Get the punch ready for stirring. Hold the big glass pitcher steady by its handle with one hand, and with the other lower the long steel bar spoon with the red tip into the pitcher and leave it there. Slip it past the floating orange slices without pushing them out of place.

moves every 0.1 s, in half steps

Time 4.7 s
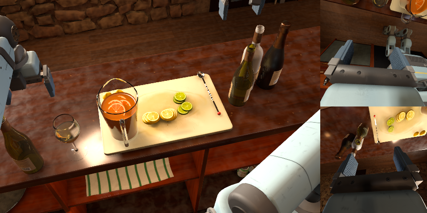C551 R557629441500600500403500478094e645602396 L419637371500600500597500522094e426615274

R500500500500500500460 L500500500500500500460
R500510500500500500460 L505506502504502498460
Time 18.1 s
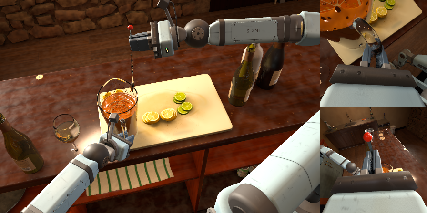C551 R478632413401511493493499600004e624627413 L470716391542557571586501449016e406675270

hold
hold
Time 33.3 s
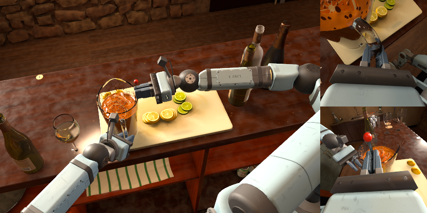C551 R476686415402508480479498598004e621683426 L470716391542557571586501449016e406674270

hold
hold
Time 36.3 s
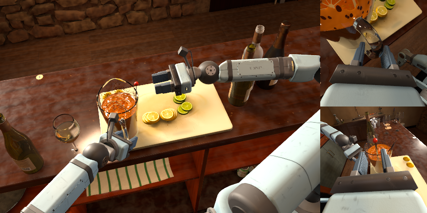C551 R494676417402507480480498598036e637676429 L470717391542558570586500449044e406675270

R568454500
R556460499 L498498496
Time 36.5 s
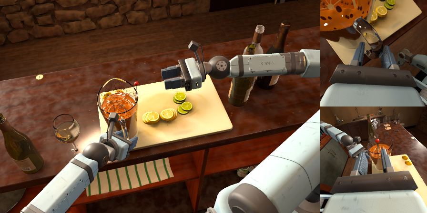C551 R501671417402507480480498598036e645672429 L470716391542558570586500449044e406675270

R540472497e540470497 L492492488
R523482498 L486482478
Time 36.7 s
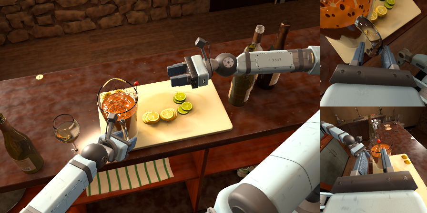C551 R505669417402507480480498598036e650668429 L469715389542558570586500449044e406673268

R511490500 L477468464
L467458456
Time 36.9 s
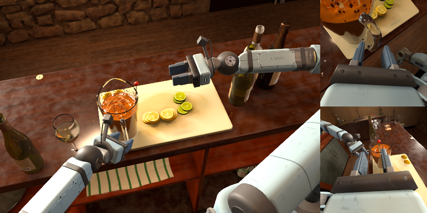C551 R506668417402507480480498598036e651667428 L466711385542558570586500449044e408667263

L456452456
L452452460
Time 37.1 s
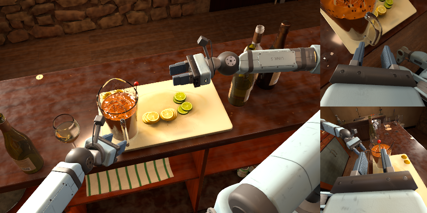C551 R506668417402507480479498598036e651667428 L462707381542558570586500449044e411660256

L455460468
L463468477
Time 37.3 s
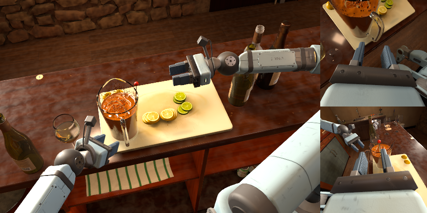C551 R506668416402507480479498598036e651667428 L456702376542557570586500449044e415657249

L474476485
L483486492
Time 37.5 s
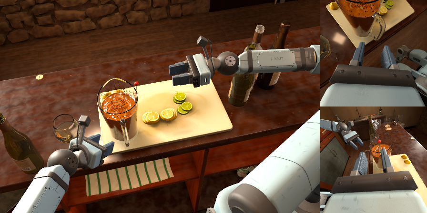C551 R506668417402507480479498598036e651667428 L453699375542558570586500449044e416656246

L494494496
hold
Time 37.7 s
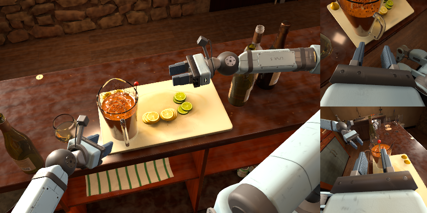C551 R506668417402507480479498598036e651667428 L453699375542558570586500448044e417656245

hold
hold
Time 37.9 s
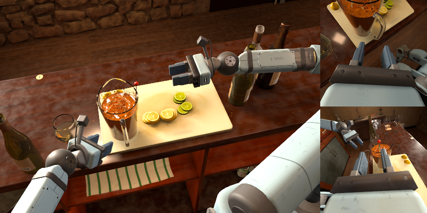C551 R506668417402507480479498598036e651667428 L453699375542558570586500449044e417656245

hold
hold
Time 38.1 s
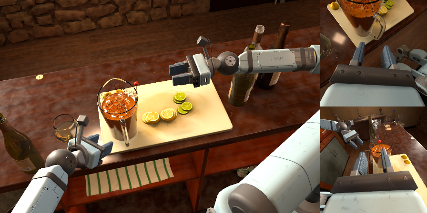C551 R506668417402507480479498598036e651667428 L453699375542558570586500449044e417656245

R502500499
hold
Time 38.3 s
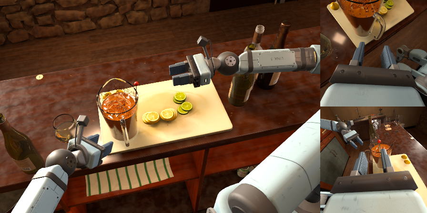C551 R506668417402507480479498598036e651667428 L453699375542558570586500449044e417656245

hold
hold
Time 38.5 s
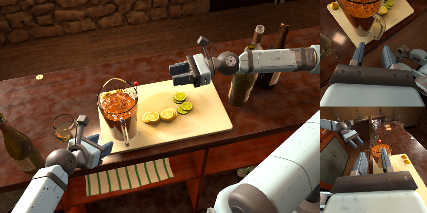C551 R506668417402507480479498598036e652667428 L453699375542558570586500449044e417656245

hold
hold
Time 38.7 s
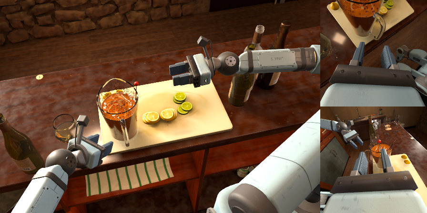C551 R506668417402507480479498598036e652667428 L453699375542558570586500449044e417656245

hold
hold
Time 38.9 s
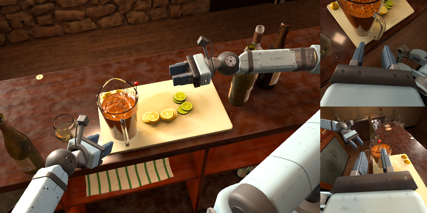C551 R506668416402507480479498598036e652667428 L453699375542558570586500449044e417656245

hold
hold
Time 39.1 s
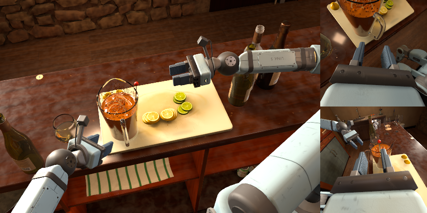C551 R506668416402507480479498598036e652667428 L453699375542558570586500449044e417656245

hold
hold
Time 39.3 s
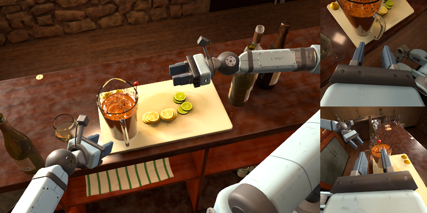C551 R506668416402507480479498598036e652667428 L453699375542558570586500449044e417656245

hold
hold
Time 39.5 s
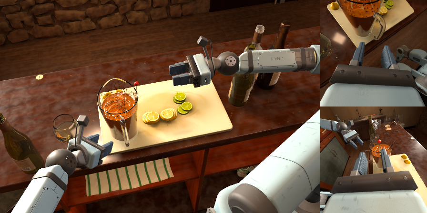C551 R506668416402507480479498598036e652667428 L453699375542558570586500449044e417656245

hold
hold
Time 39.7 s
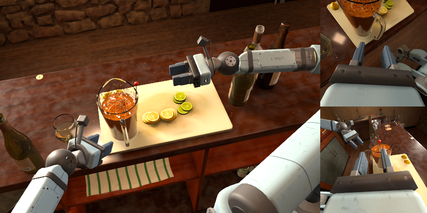C551 R506668416402507480479498598036e652667428 L453699375542558570586500449044e417656245

hold
hold
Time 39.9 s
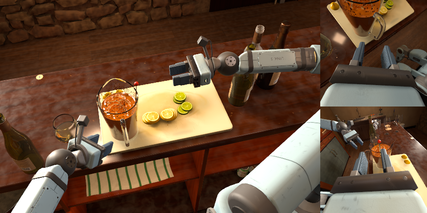C551 R506668416402507480479498598036e652667428 L453699375542558570586500449044e417656245

hold
hold
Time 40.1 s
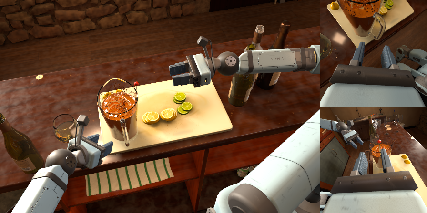C551 R506668416402507480479498598036e652667428 L453699375542558570586500449044e417656245

hold
hold
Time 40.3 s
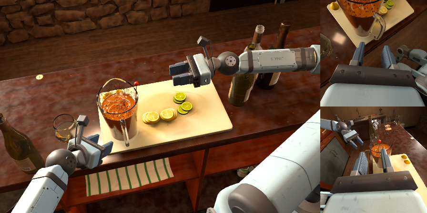C551 R506668416402507480479498598036e652667428 L453699375542558570586500449044e417656245

hold
hold
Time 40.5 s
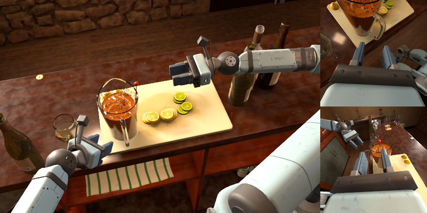C551 R506668416402507480479498598036e652667428 L453699375542558570586500449044e417656245

hold
hold
